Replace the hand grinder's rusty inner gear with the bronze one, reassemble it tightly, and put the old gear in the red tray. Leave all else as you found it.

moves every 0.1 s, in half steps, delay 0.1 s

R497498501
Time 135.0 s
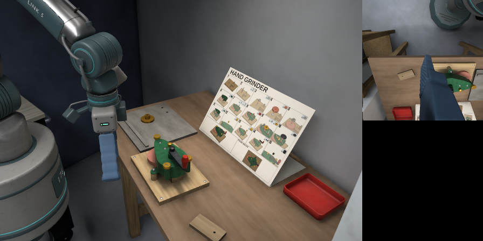C533 R460619392499600500479500598090e387506428

B501498503
B502493512
B504485525
B507477539
B509469551
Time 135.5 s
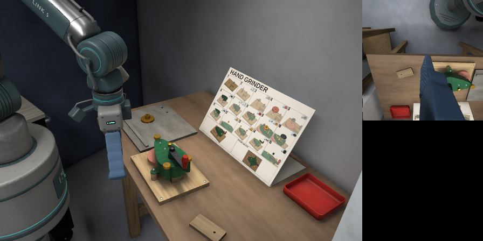C533 R463619394499600500475500597090e389506426

B512463561
B514458570
B515455577
B516452581
B517451583
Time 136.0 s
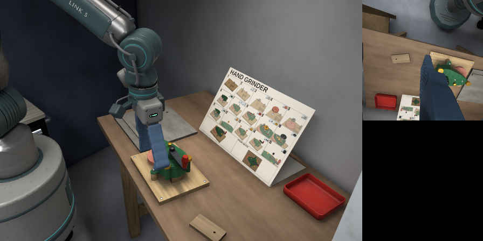C533 R482619401499600500453499589090e401506417

B517451583
B516452581
R495496502 B515455576
B514459569
B512464561
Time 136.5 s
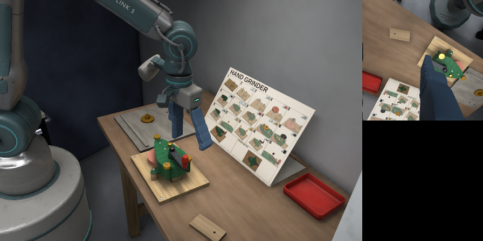C533 R501619416499600500431499572090e419506409

B510470550
B507477538
B504485525
B502493512
hold
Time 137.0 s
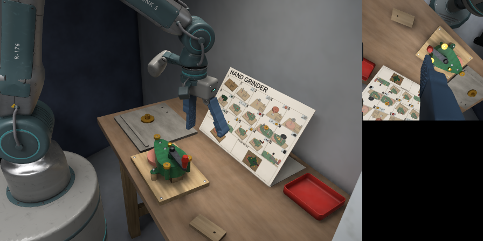C533 R509619426499600500421499562090e430506407

hold
hold
hold
R483516525504536502486
R466534553507574505472
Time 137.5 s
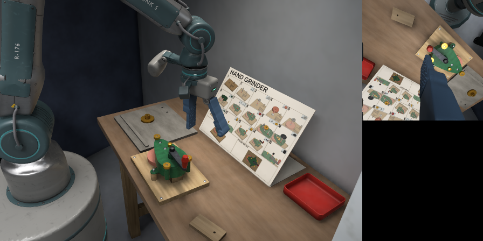C533 R509619426499600500422499563090e430506407

R457546571508594506500
R457544571511594505462
R458544569513594501500
R458544567513594499486
R460544568514594497500
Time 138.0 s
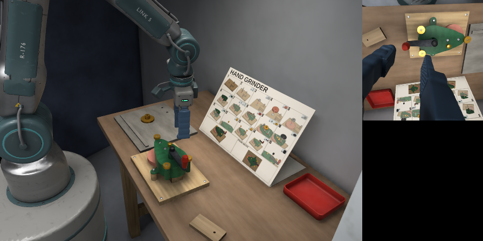C533 R500631443499600509491491599043e432506410

R463542567514590497493
R467534556511576496500
R476526540508556497500
R487512520505530498500
hold
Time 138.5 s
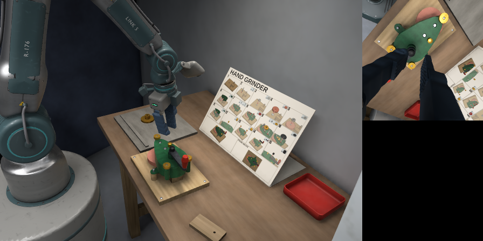C533 R493640457509599514553484584027e431507415

hold
R498498499
hold
R501502487504512502500
R511506463508534508500
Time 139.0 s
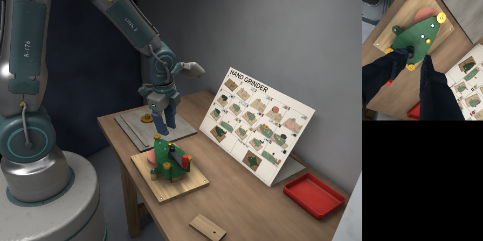C533 R493641457509599515554483582027e431507415

R517510444512550512500
R520512437513556514500
R519520445512552512500
R515532454509542508500
R508550471507528503500
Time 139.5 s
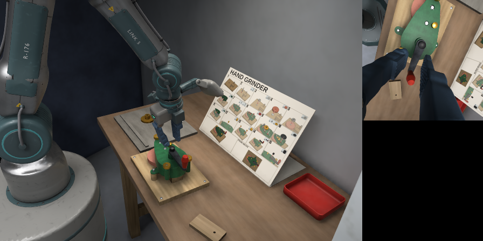C533 R497644444507597522584483551027e435507411

R502564486
R497566497500504500500
R498552499
R498532499
R496516498
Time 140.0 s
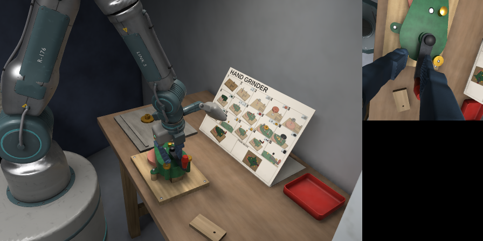C533 R498659442507597523589483543027e449512413

R496510498
R496512500
hold
R497510501
hold
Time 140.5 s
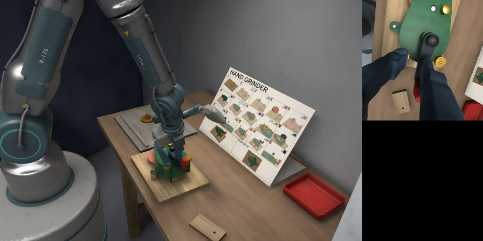C533 R498661442508597524589482542027e451514414

hold
hold
hold
hold
hold
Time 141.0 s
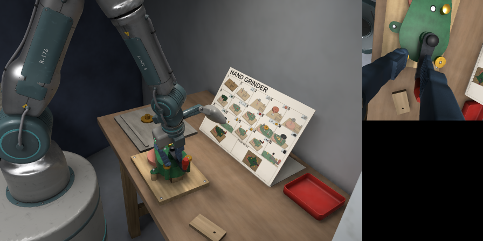C533 R498661442508597524589482542027e451514414

hold
hold
hold
hold
hold
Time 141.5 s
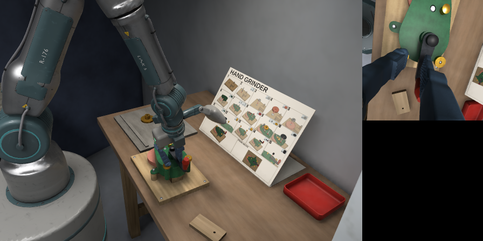C533 R498661442508597524589482542027e451514414

hold
hold
hold
hold
hold
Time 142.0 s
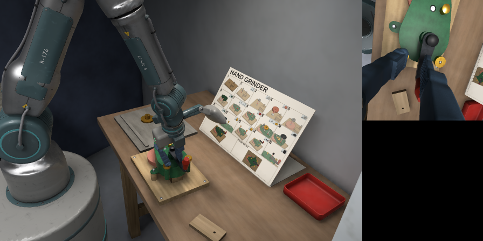C533 R499661442508597524589482543027e451514414

hold
hold
hold
hold
hold
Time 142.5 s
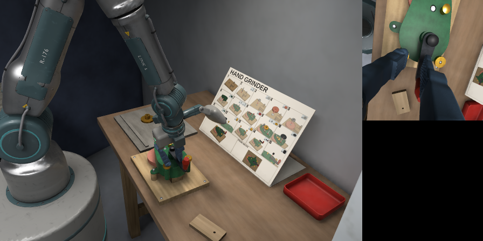C533 R498661442508597524589482543027e452514414

hold
hold
R494500499
R494488499
R496470500
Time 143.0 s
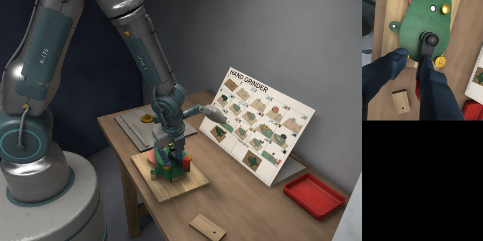C533 R498660442508597524589482542027e451514414

R495456502498498499500
R493460517493500497500
R492476534485500494500
R492492553479500489500
R492504555478500486500
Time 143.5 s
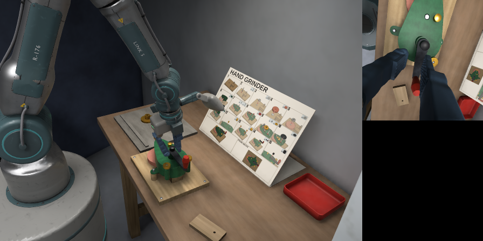C533 R498653446510598517588483544027e443510415

R492518538485500489500
R496530514
R496526498
R494512493
hold
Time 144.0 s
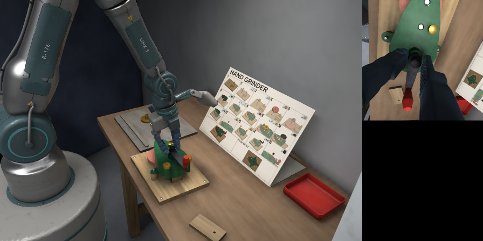C533 R497659452516598508587482546027e445513423

R496498498
hold
R498498499500500500483
hold
hold
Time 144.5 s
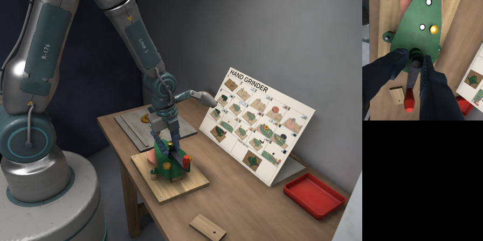C533 R496659452516598508587482546025e445513423

hold
hold
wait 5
R496496500
hold
hold
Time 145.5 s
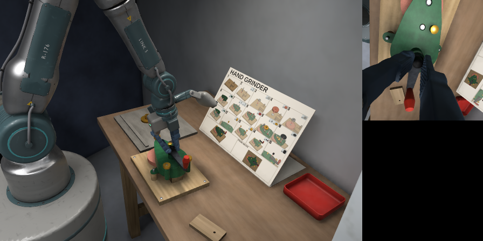C533 R496659452516598508587482546016e445513423

hold
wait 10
R498494499
R498490499
R498486499
R496486498
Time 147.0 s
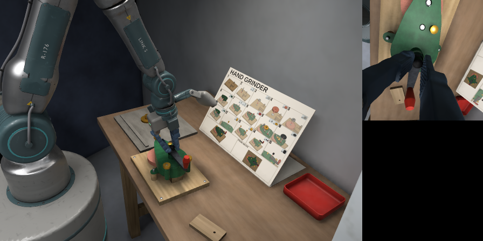C533 R496658452516598508587482546016e444512423

R496490498
hold
hold
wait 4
R498490499
R503478497
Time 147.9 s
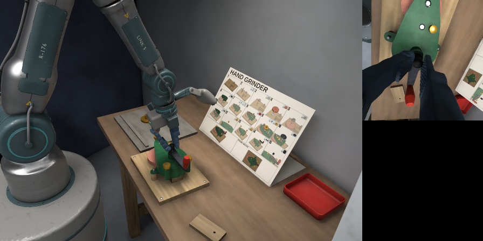C533 R496656452516598508587482546016e443511422

R528456481
R555442463
R582446446
R597468437
R599508436
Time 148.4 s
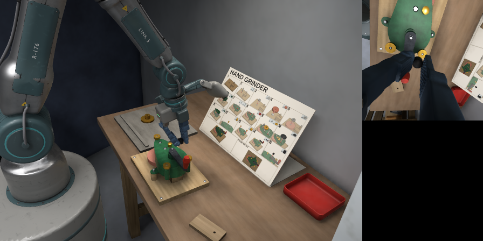C533 R506646446516598509587482546016e441510416

R596542439
R592564442
R590568443
R590570443
R588570442
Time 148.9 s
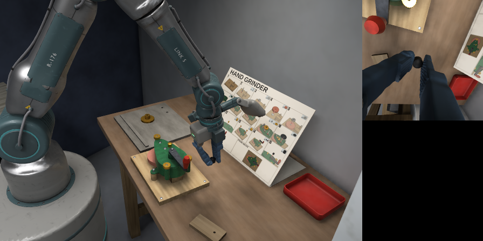C533 R530656431515599509587483546016e461519412

R585574445
R575580452
R551598467
R527610483
R507592494
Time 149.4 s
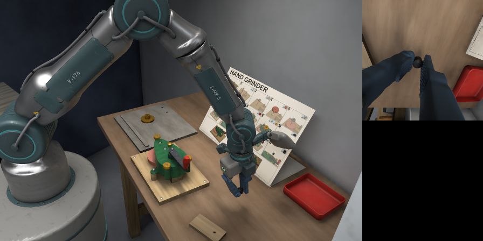C533 R550676418515599509587483546016e482537408

R501558498
R497524501
hold
hold
hold
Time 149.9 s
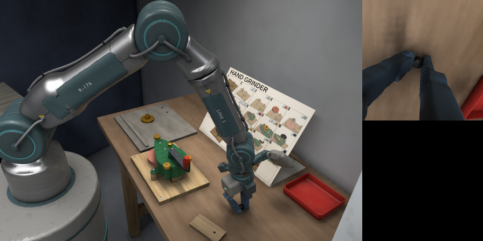C533 R552690418516598508587482546016e490546408

hold
hold
R496498500500500500511
hold
hold
hold
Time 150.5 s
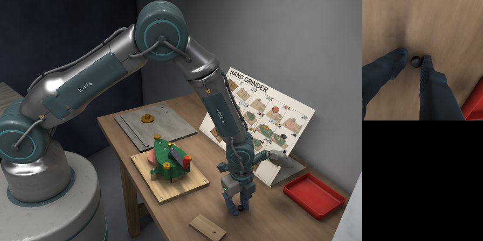C533 R551690418516598508587482546028e490546408

R500486500
R502468501
R496436505499500502500
R483402508500500504500
R462386518501498509500
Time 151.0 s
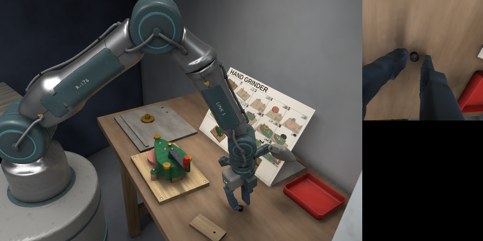C533 R551682418515599508587483546028e487542408

R435394531502498510500
R415410542502498512500
R403418548502498512500
R401420549502498512500
R400420551502498512500
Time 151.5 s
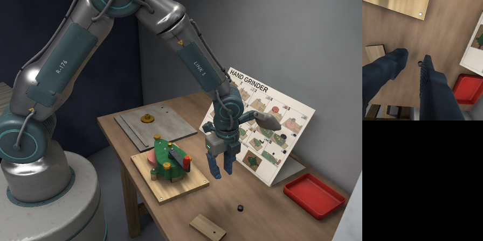C533 R534658427507599509588489547028e469524410

R397426552502498512503
R392438554502498512503
R392464554502498512500
R400494551502496512500
R424526539502496512500
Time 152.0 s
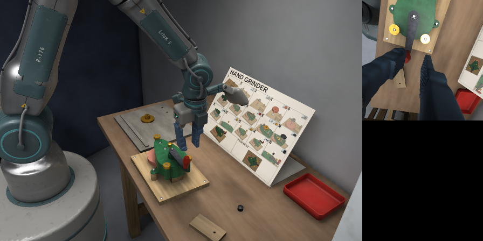C533 R509644440499600510587496548031e448512413

R456550521501498509500
R484548506
R494526499
R496504498502500501500
hold
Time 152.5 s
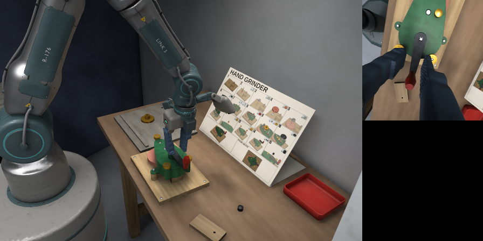C533 R501653444494599510587500549031e450514417

hold
R499522502498502499500
R499546502496502498500
R497556501
R497546501
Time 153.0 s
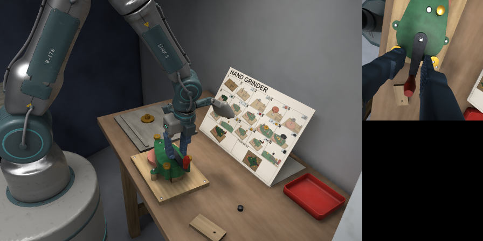C533 R502659445495599509587500549031e453516419

R494526498
R493510497
R494500498500500500480
R496498500500500500500
hold
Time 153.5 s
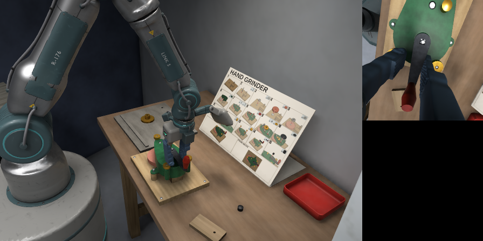C533 R501664444494599509587501549024e458519421

hold
hold
hold
hold
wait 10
R496494498493500495500
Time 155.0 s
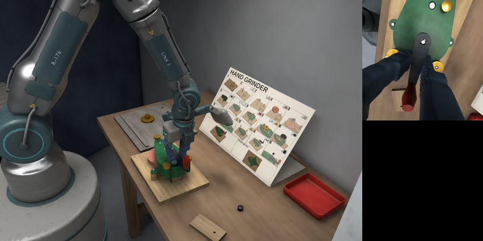C533 R501664444495599509587500549020e458519421

R496490498487500490500
R496488498485500489500
R498486499487500490500
R498486499492500494500
R498486499495500496500
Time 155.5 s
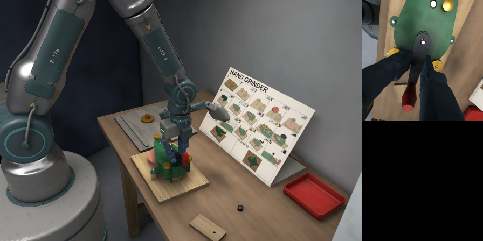C533 R501663444501600500587499549020e454517423

R498484499
R498480499
R497474501
R498470499
R496478498
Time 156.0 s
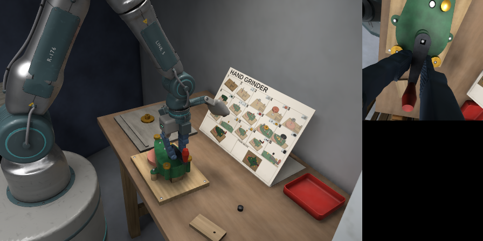C533 R501659444503600498587499549020e451515422

hold
hold
hold
R497496501
hold
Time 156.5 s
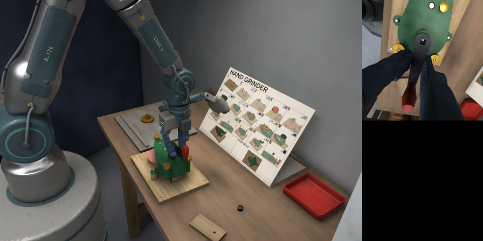C533 R501656444502600498587499549020e449514421

hold
hold
R497496501
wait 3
R496484498
R502476494
R530482480504500502500
R563500464508502506500
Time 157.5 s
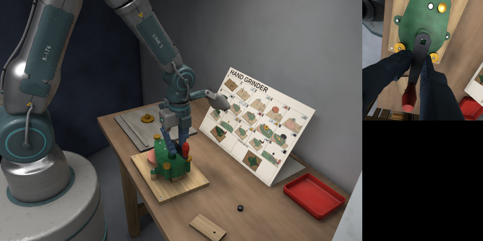C533 R502654444503600498587499549020e448513420

R583516453510502507500
R581528454511504505500
R561546463509502504500
R541564476509502504500
R525582487509502504500
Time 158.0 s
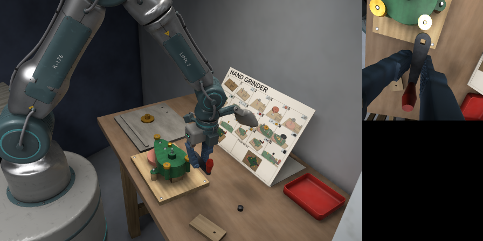C533 R519661434496600507588500547020e463520415

R517592492510502502500
R512596492510502502500
R508590492509502504500
R502564494
R498536499
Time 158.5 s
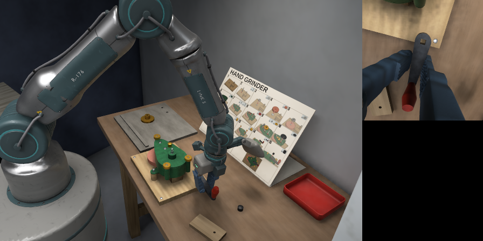C533 R524684432492598516589500545020e481536414

R497518501
R496514500
R498508499
hold
hold
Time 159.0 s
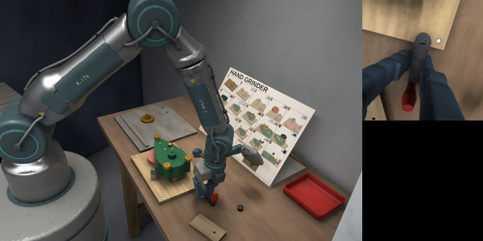C533 R524689432493598516589499545020e485541414

R497498501500500500510
hold
hold
hold
R498490499
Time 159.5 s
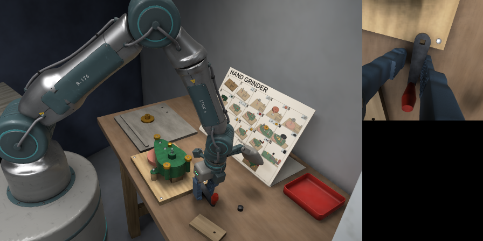C533 R524689432492598516589499545030e485541414

R500448500
R501404503501502498500
R490376513498512495500
R473380528497524492500
R452396551495530491500
